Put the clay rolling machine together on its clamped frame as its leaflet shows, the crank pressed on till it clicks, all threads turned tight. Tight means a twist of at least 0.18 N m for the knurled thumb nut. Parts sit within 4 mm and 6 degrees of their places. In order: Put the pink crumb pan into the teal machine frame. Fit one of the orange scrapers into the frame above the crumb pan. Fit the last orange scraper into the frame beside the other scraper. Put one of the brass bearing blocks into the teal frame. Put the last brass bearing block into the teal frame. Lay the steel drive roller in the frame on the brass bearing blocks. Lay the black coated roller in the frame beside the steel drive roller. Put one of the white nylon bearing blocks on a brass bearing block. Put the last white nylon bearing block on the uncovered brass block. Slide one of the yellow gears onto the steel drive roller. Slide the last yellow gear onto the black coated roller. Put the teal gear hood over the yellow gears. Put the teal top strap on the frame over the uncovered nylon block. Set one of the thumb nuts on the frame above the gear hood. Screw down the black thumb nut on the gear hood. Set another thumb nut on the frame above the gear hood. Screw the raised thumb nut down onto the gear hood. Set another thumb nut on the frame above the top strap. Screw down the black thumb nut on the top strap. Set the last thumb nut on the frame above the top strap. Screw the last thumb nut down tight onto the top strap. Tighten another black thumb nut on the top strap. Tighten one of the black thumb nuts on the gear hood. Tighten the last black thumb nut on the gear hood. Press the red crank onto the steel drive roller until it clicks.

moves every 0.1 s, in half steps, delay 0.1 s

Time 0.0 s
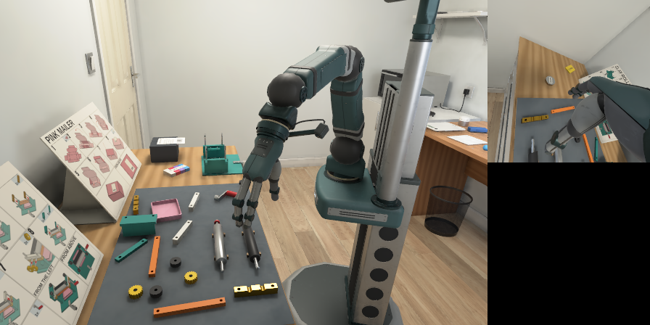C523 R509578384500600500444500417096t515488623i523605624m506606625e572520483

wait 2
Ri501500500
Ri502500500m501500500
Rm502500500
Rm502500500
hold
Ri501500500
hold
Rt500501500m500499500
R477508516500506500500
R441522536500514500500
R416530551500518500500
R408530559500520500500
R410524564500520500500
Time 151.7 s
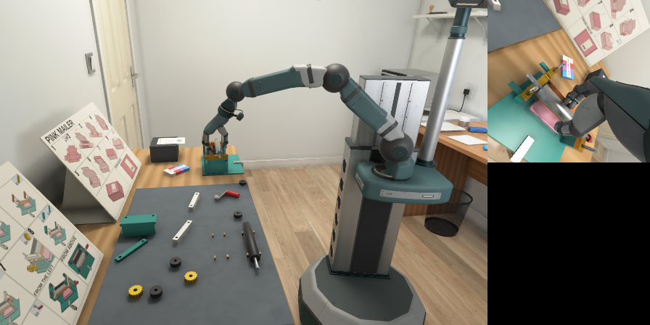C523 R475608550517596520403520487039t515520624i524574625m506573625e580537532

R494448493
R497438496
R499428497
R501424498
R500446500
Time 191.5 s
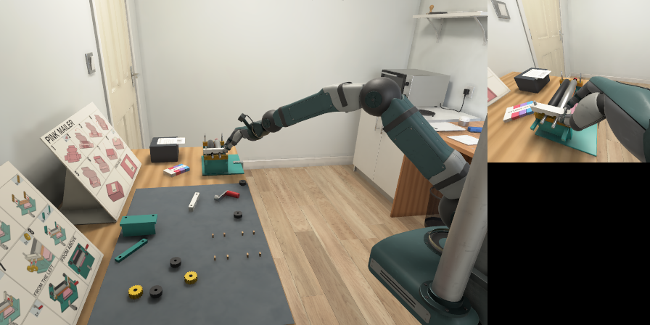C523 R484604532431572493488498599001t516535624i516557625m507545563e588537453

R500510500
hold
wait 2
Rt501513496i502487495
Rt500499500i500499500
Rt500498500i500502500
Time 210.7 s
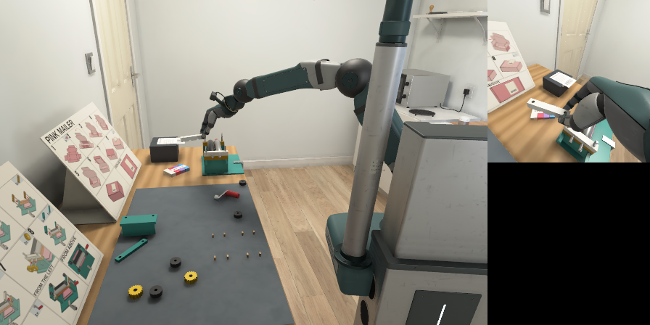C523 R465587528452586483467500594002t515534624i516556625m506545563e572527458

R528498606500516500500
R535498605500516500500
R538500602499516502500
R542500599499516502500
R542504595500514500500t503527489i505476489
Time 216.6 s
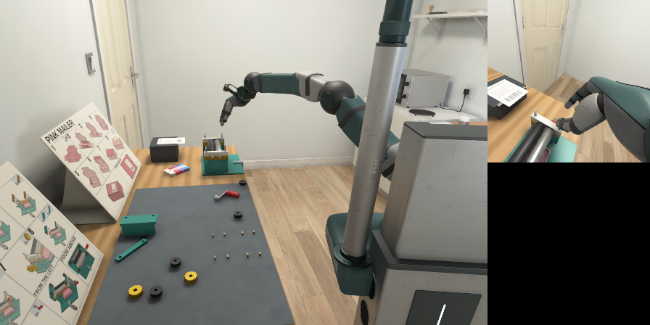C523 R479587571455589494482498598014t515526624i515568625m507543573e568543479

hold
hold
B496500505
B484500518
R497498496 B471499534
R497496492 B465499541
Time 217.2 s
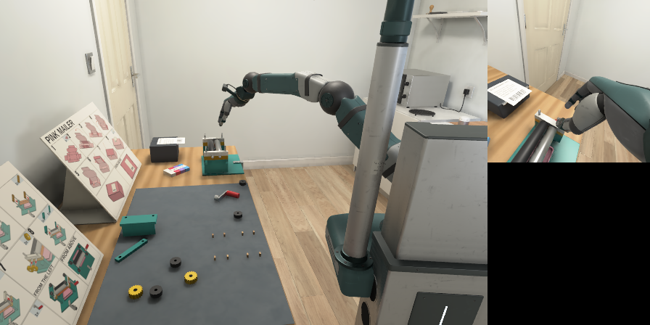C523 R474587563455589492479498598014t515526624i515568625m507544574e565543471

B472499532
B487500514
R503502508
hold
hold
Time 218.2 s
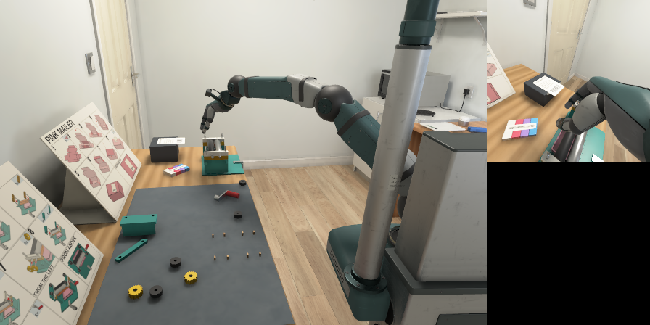C523 R462587543456589489472498596014t515526624i515568625m507544574e561543461

R464500417500490504500t500490500i500510500
R456498396499488506500
R458500396497488505500
R456500396497488505500
R457498394497488505500
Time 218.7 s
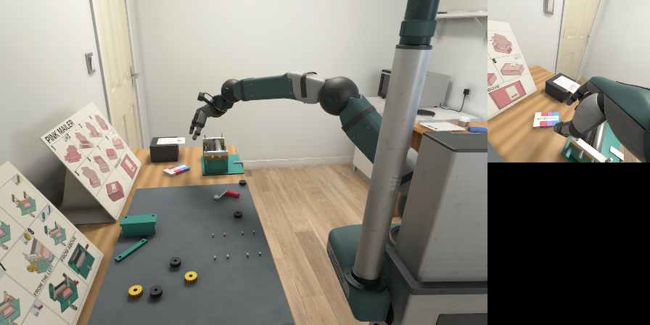C523 R454587524454587485465497594028t515517624i515577625m507544574e562536452

R462500392497488505500
R469500391497488505500
R479500389497488505500
R485500387497488505500
R489500387497486505500
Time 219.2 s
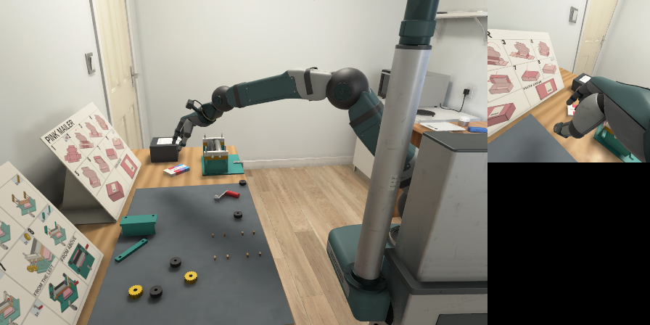C523 R445587493451584478454497589029t515517624i515578625m507544574e564528438

R492500386497486505500
R496500386496488505500
R501500385496488505500
R510500385496486505500
R518500387496486505500
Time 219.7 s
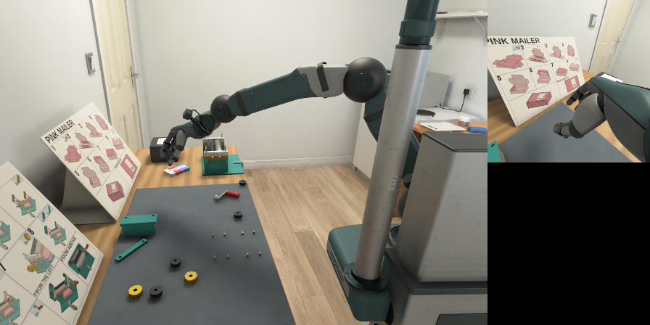C523 R444587463450581470444496583029t515517624i515578625m507544574e570522428

R524500388496488505500
R528500389496488505500
R532502389496486505500
R536508391494486504500
R540520395494486504500
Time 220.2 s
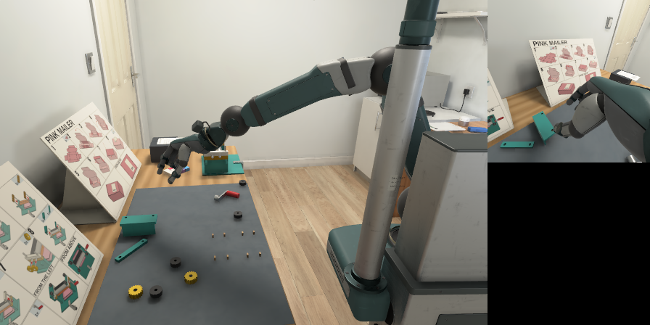C523 R451587437450578462435496576029t515517624i515578625m507544574e578517421

R544532401494486504500
R551544409495488502500
R555554415495488502500
R556558418495488502500
R555558420494488504500
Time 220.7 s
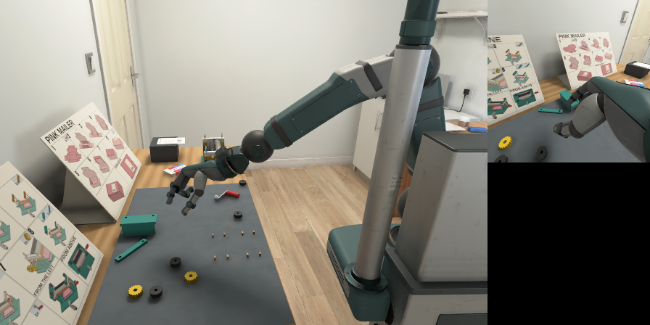C523 R465598410453574452427497568029t515517624i515578625m507544574e587514415

R557558421494486504500
R553556425496486503500
R535538448497490501500
R516516475
hold
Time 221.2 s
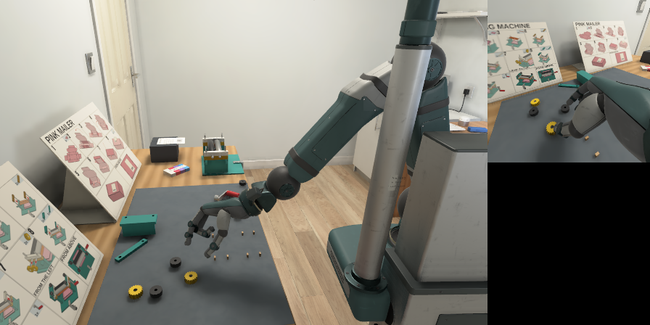C523 R477610394456571445421497561029t515517624i515578625m507544574e586514413

hold
R499500497
hold
hold
hold
R489520482500496500500
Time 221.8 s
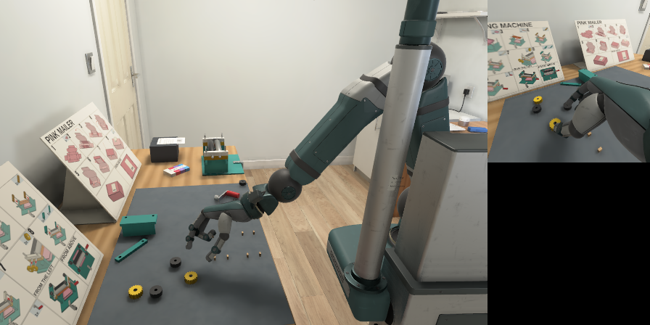C523 R477611393456571445420498560029t515517624i515578625m507544574e586514413

R476538467500494500500
R475544468500494500500
R487540481
R495534491
R497530496
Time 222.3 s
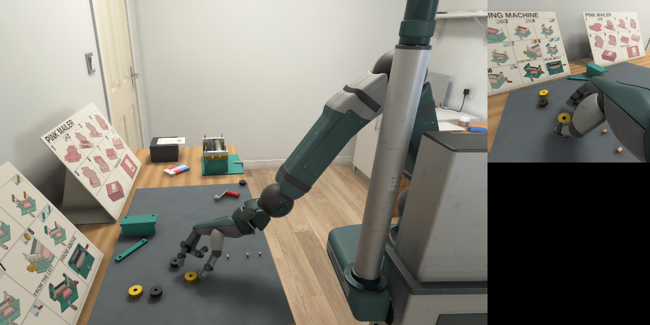C523 R473619387458571443418498557029t515517624i515578625m507544574e576518410

R501518498500500500500
hold
hold
Rt499506500i500494500
R499502502t499513500i500488500
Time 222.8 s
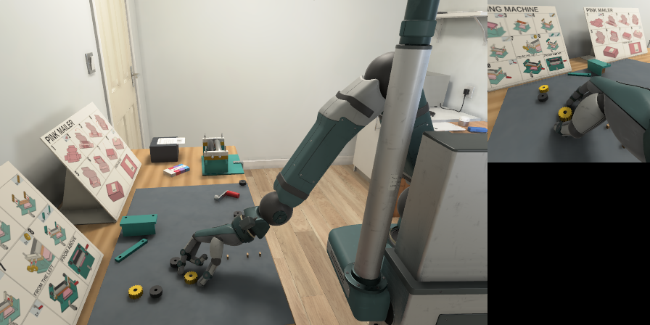C523 R473623386459571443418498557027t516518624i515577625m507544574e573519410

Ri500488500
Rt499512500i501488500
Rt498503499i500497499
Rt499508498i501493498m500500498
R499502502t499513495i501489496m500500497
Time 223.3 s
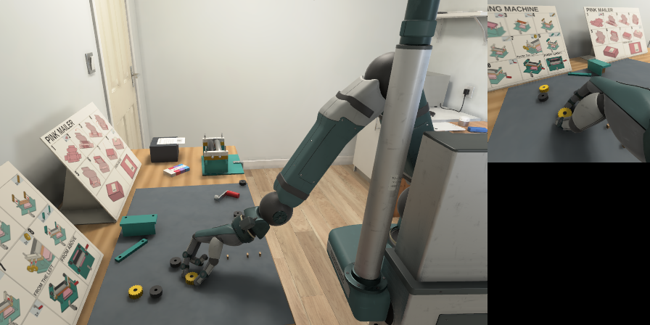C523 R473623386459571443418498557013t517526625i515565625m507544574e573519410

Rt500516495i502487496
Rt499515496m500500497
Rt499511497i502490497m500500497
Rt499507499i501494499m500500497
Rt498505499i500495499m500500497
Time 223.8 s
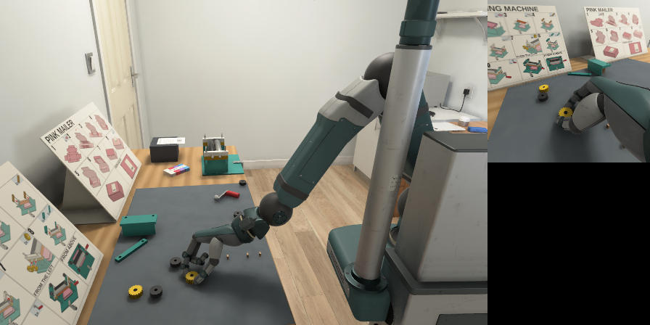C523 R473623386459571443418498557010t517529624i516564625m507544570e573519410

Rm500500497
R500496500t499508498i501492498m500500497
R500474500t499509498i501491498m500500497
R500446500t500508498i501492498m500500497
R502432501t500505499i501494499m500501498
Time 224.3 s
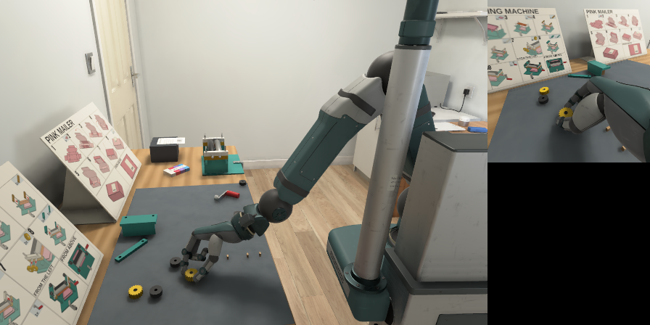C523 R473620386459571443418498557011t516529624i515565625m507544565e575518410

R500430500
R500422500
R500410500
R500402500
R500406500
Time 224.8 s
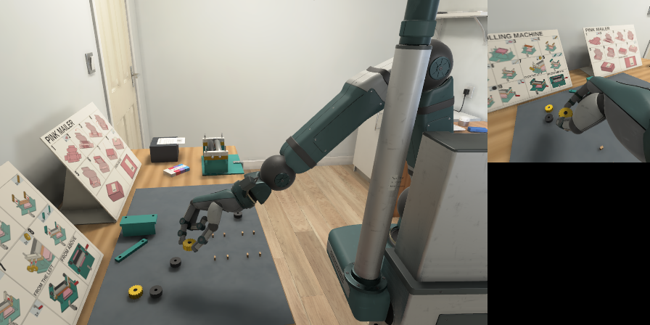C523 R473598387458571443418498557012t516528624i516565625m507545564e589513412

R501438498
R501472498
R498492499
hold
hold
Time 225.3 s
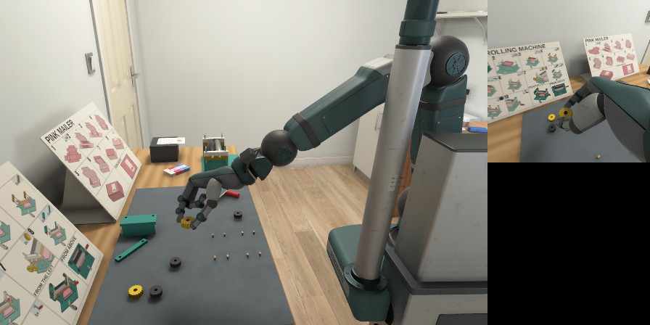C523 R473587387459571443418498557012t516528624i516565625m507545564e597511413

Rt501506499m500500501
hold
hold
B504500501
B515500506
B530500512
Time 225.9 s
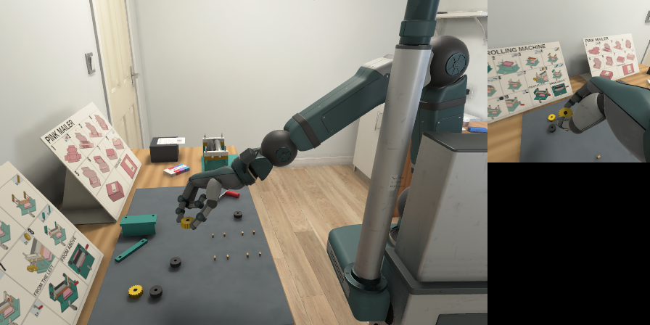C523 R473587387459571443418498557012t517528624i516565625m507545564e597511414

B544501516
B553501518
B556501519
B554501519
B547500518
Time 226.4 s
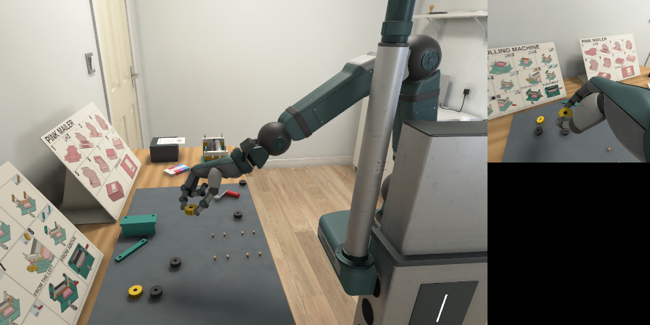C523 R473587401462571440414498552012t517528625i516565625m507545564e595511435

B534500512
B518500507
hold
Rt502506498i500494498
hold
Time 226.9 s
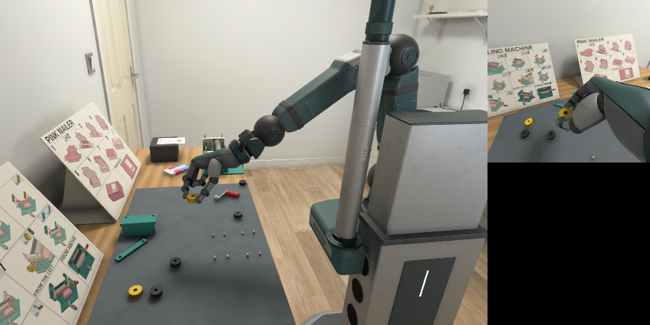C523 R472587411465571439412498548012t517528624i516565625m507545564e592511450

hold
hold
R499500506502500501500
R494498537514498507500t499505499
R487496569528496511500
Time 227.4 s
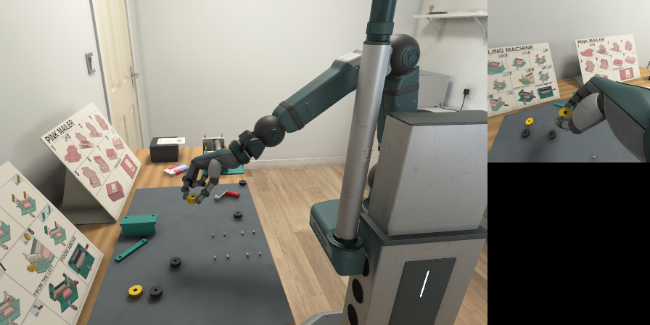C523 R472587412464572440412496548011t518528624i515565625m507545564e593511450

R483496585533494513500t499506499
R483498587536494512500t500508498i501493498m500500499
R485498588537496511500t500510498i501491498
R489498590537496511500t500511497i501490497
R493498591537496511500t500512497i502489497m500500499
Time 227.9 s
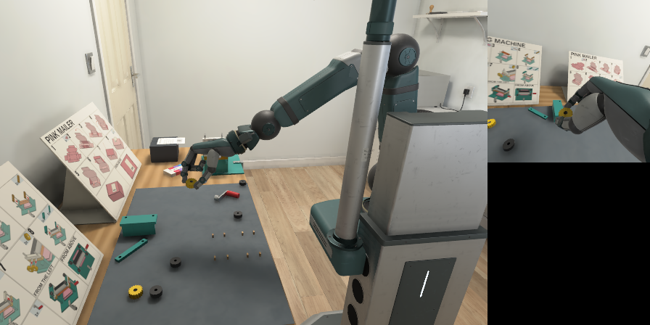C523 R468587432459582460412475540011t518528624i515564625m507545564e593511452

R494498592538498509500t500513496i502487496
R498500594539498507500
R499500592538498504500t500513497
R504500590539498503500
R506498591539500503500
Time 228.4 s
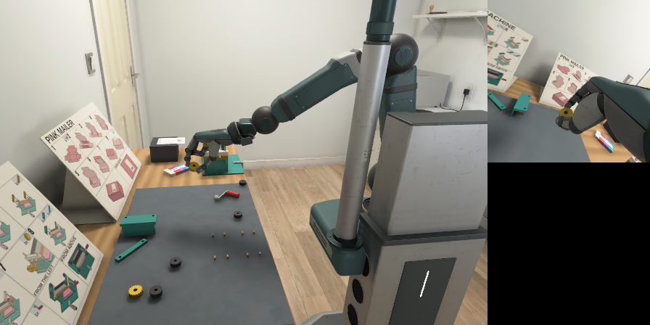C523 R466587457453588489413457525010t518529624i515564625m507545563e593511454

R510500593539500503500
R512500592539500501500
R515500591540500499500
R518500590538502498500
R520502589537502497500
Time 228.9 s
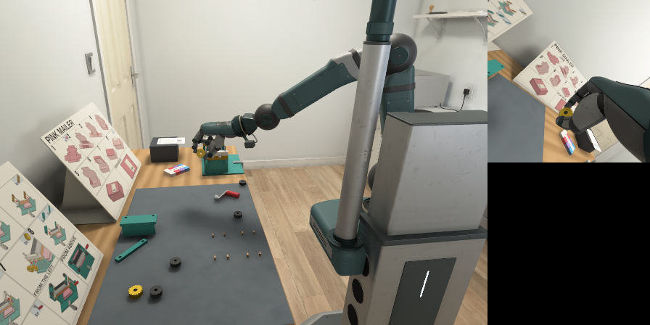C523 R469587481452586520414450507010t518529624i515564625m507545563e594511456

R523502588537502495500
R526502587538502494500
R529502589538504494500t500511497i502489497
R530502587539504492500t499509498i501490498
R530508582537504491500t500511497i502489497
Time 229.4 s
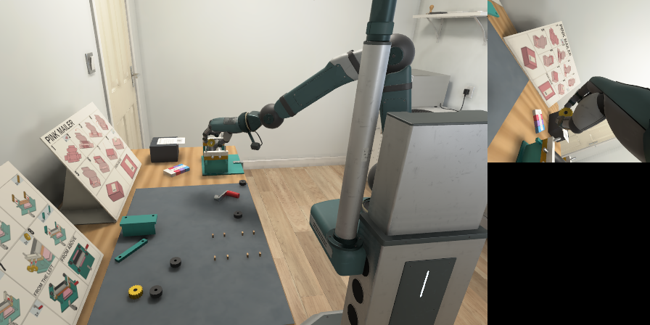C523 R475587505457576549411454492010t518529624i515564625m507545563e593511458

R523528564528504493500t499509497i501490497
R515548543518502495500t500511497i502488496
R510562522t500509497i502490497
R505566509503502499500t500505499i501495499
R501570503
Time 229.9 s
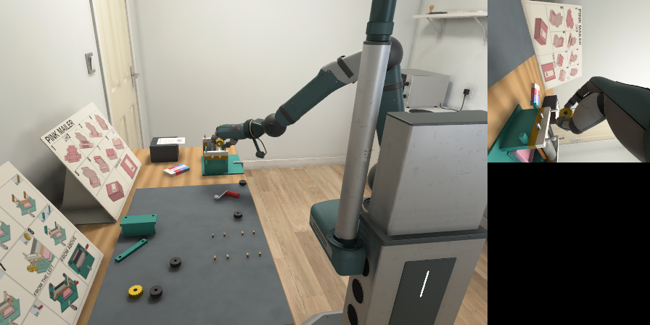C523 R480595520462566565409462485011t517528624i515564625m507545563e587513462

R500566500500500500500m500500501
R500544500t500506499
R500522500
hold
R501502498
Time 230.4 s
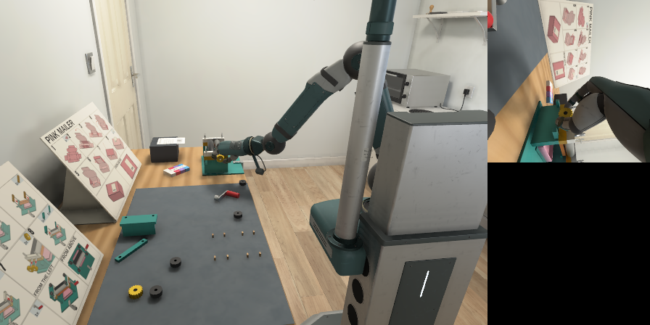C523 R480609520462565565409462485012t517528624i515564625m507545564e578516467

hold
R500500500
hold
hold
R500500504503500499500
R498500510
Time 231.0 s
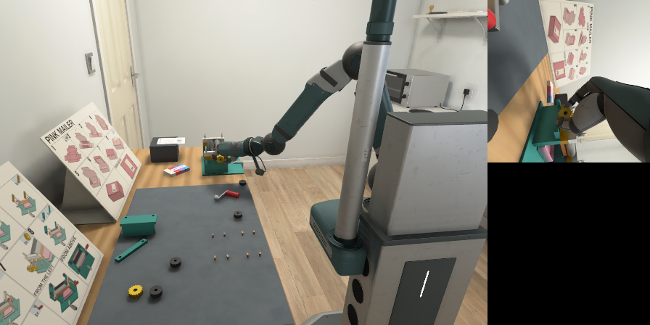C523 R480609520462565565409462485012t517528624i515564625m507545564e578516467

R497500512503500499500
R499500511
R500500509500502500500
R499500511500502500500
R499500513i501493498
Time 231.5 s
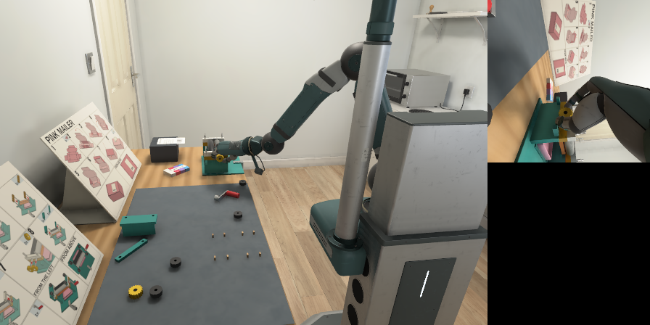C523 R479609523463565567408463485011t518529624i515565625m507545564e577517468

R499500513t499507499i501491498
Rt499508498i501490497m500500499
R501502503500500500500t499507498i501492498
Rt499508498i501490497
Rt499509498i502489497
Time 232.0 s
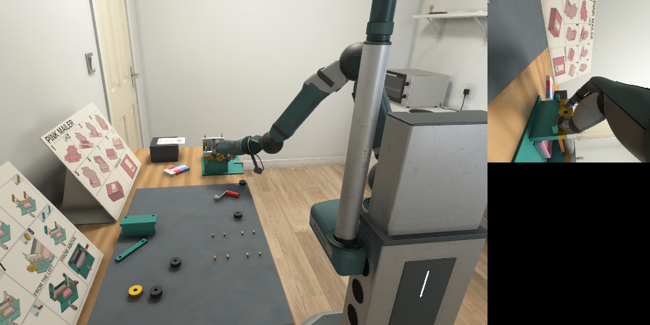C523 R479609524464564567408463486010t518529624i515565625m507545563e576517469

R499500502t499510497i502487496
Rt499512497i502486496
R500500500t500509498i502489497
Rt500503499i501497499
Rt500499500i500502500
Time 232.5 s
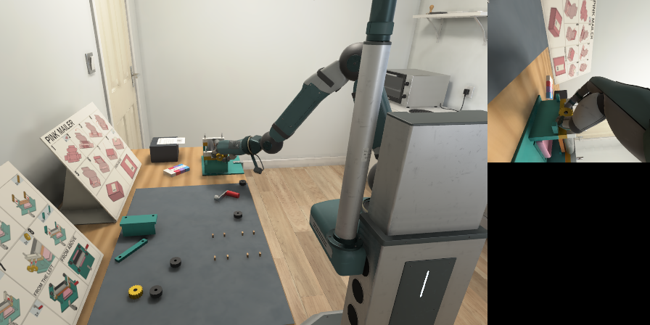C523 R479609525464564567408463486010t517529624i515564625m507545563e576517469

Rt500497500i500504500
Rt500495500i499505500
hold
Rt500494500i499505501
Ri500506501
R501500498t501493501i500507501
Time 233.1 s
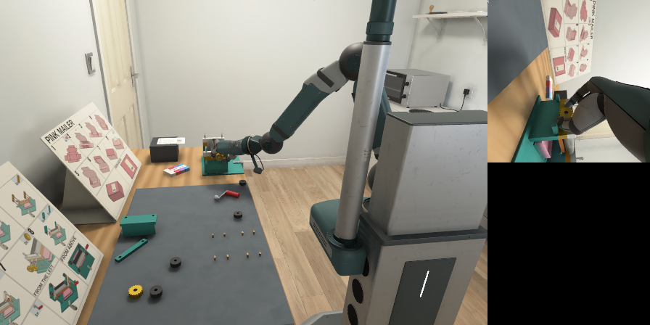C523 R479609524463564567408463486012t517528624i515565624m507545563e576517469

R503500495t501492501i500508501
R505498489500498500500t501491501i500509501
R508496488i499508501
R508496488t501490502i500504501
R508498493i500498500
